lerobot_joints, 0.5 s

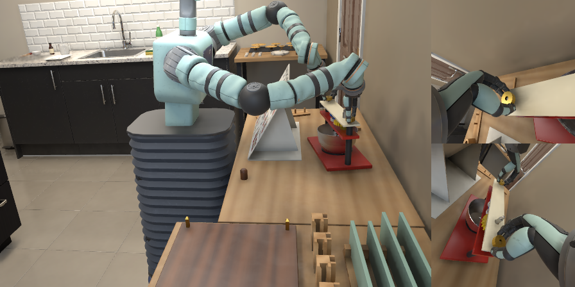R joints 64 50 -37 71 124 -93 -20, 585 -218 178, 0 0 -100, 29 96 0, 25, tips 13 20 104, 20 58 105, 5 58 105. L joints 116 26 -108 85 112 -96 154, 542 36 179, 0 1 -100, -73 -68 0, 25, tips 13 -20 105, 20 -57 106, 6 -58 105. Torso joints 267. Base. Camera 391 -1502 605, -17 91 -36, 98 16 -7
{"right_j1.pos": 64.3, "right_j2.pos": 50.3, "right_j3.pos": -37.4, "right_j4.pos": 70.6, "right_j5.pos": 123.8, "right_j6.pos": -92.9, "right_j7.pos": -20.3, "right_grip.pos": 31, "right_thumb_x.pos": 13.0, "right_thumb_y.pos": 20.1, "right_thumb_z.pos": 104.5, "right_index_x.pos": 20.0, "right_index_y.pos": 58.1, "right_index_z.pos": 105.2, "right_middle_x.pos": 5.3, "right_middle_y.pos": 57.9, "right_middle_z.pos": 105.2, "left_j1.pos": 115.6, "left_j2.pos": 25.9, "left_j3.pos": -108.2, "left_j4.pos": 84.9, "left_j5.pos": 112.1, "left_j6.pos": -96.2, "left_j7.pos": 154.2, "left_grip.pos": 31, "left_thumb_x.pos": 13.0, "left_thumb_y.pos": -19.9, "left_thumb_z.pos": 104.7, "left_index_x.pos": 20.2, "left_index_y.pos": -56.8, "left_index_z.pos": 105.6, "left_middle_x.pos": 5.7, "left_middle_y.pos": -57.6, "left_middle_z.pos": 105.3, "t1.pos": 266.7, "forward.pos": 0.0, "left.pos": 0.0, "turn_left.pos": 0.0}

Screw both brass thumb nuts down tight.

{"right_j1.pos": 60.9, "right_j2.pos": 57.9, "right_j3.pos": -42.1, "right_j4.pos": 91.1, "right_j5.pos": 94.5, "right_j6.pos": -76.2, "right_j7.pos": 27.4, "right_grip.pos": 9, "right_thumb_x.pos": 13.7, "right_thumb_y.pos": 28.1, "right_thumb_z.pos": 102.7, "right_index_x.pos": 19.4, "right_index_y.pos": 52.5, "right_index_z.pos": 104.6, "right_middle_x.pos": 5.5, "right_middle_y.pos": 50.8, "right_middle_z.pos": 103.7, "left_j1.pos": 107.6, "left_j2.pos": 40.8, "left_j3.pos": -100.0, "left_j4.pos": 99.6, "left_j5.pos": 84.3, "left_j6.pos": -73.8, "left_j7.pos": 113.0, "left_grip.pos": 8, "left_thumb_x.pos": 12.8, "left_thumb_y.pos": -31.7, "left_thumb_z.pos": 102.1, "left_index_x.pos": 19.4, "left_index_y.pos": -49.1, "left_index_z.pos": 103.9, "left_middle_x.pos": 4.7, "left_middle_y.pos": -51.5, "left_middle_z.pos": 103.9, "t1.pos": 266.3, "forward.pos": 0.0, "left.pos": 0.0, "turn_left.pos": 0.0}
